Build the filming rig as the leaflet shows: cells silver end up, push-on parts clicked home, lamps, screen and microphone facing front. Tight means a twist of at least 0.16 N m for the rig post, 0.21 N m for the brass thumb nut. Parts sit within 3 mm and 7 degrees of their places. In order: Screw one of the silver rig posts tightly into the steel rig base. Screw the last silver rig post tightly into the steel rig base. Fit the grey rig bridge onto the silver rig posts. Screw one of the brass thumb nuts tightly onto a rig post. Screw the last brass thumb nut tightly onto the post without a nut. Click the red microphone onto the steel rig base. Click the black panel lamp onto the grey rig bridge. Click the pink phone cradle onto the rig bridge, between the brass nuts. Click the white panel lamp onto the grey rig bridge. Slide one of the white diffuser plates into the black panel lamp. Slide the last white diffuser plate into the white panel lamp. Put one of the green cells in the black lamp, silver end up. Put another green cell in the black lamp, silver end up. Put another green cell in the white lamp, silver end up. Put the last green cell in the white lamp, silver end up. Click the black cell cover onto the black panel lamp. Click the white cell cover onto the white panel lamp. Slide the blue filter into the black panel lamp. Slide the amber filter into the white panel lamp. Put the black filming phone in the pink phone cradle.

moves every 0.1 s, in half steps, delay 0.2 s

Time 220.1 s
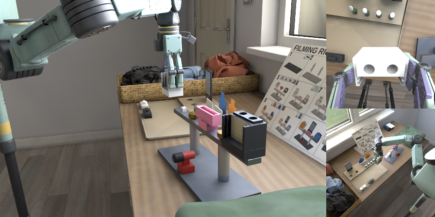C517 R509549485501600501530500405077e465496406

R524486387500494500500
R523506392500494500500e451506456
R518524423
R510532454497498499500
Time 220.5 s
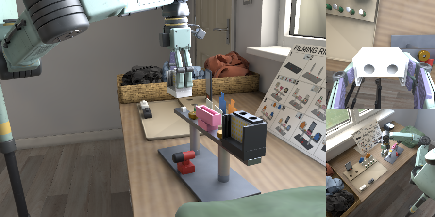C517 R515547459500600501535501406077e453497395

R504524481
hold
hold
hold
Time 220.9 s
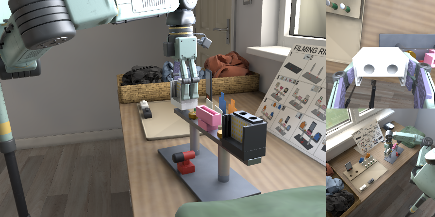C517 R516551455501600500535500406077e451499392

hold
R501502502
R501506502
R500508500
R500508500
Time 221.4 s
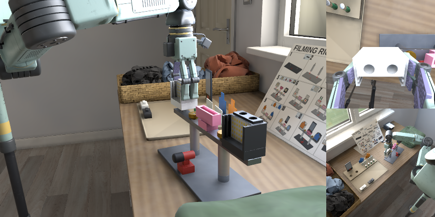C517 R516551455501600500535500406077e451499393

R500510500
R500510500
R500512500
R500512500
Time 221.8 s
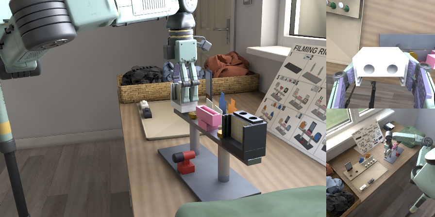C517 R516554455500600500535499406077e451500392

hold
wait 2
R501508502
R501516502
R500522500
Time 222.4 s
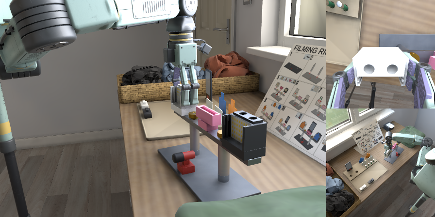C517 R516555455500600500535500406077e451501392

R502528499
hold
R503524501
R503510501
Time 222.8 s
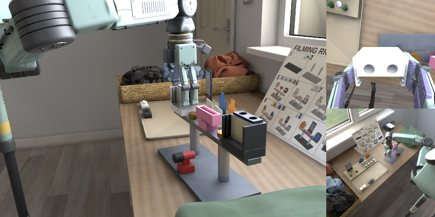C517 R516555455501600500535500406077e451501392

R501498502
R501494502
hold
hold
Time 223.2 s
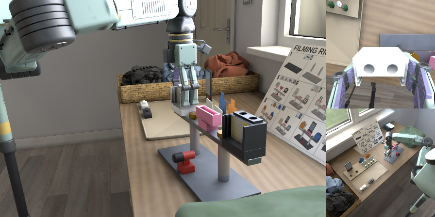C517 R516555455501600500535500406077e451501392

R500498500
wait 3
R500500500500500500510
R500500500500500500507
hold
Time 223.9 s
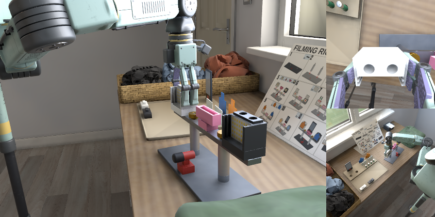C517 R516555455501600500535500406081e451501392

R500500500
R500492500
R500474500
R501454502
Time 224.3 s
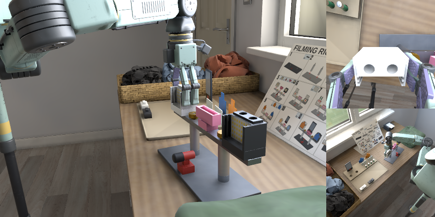C517 R516554455501600500535500406084e451501392

R501440502
R500442500
R500466500
R500492500
